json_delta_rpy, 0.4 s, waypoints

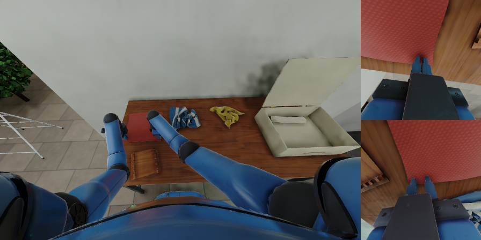R 548 137 25, 0 0 -100, 100 0 0, 24. L 538 379 24, 0 0 -100, -100 0 0, 8. Base. Camera 105 -2 803, 59 -3 -80, -4 -100 0

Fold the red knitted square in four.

{"right": {"position": {"x": 0.0, "y": 0.0, "z": 4.0}, "rotation": {"roll": 0.3, "pitch": -0.4, "yaw": 0.0}, "grip": 0.59}, "left": {"position": {"x": 0.0, "y": 0.0, "z": 4.0}, "rotation": {"roll": 0.1, "pitch": -0.5, "yaw": -0.3}, "grip": 0.55}, "base": {"forward": -0.2, "left": 0.1, "turn_left": 0.0}}
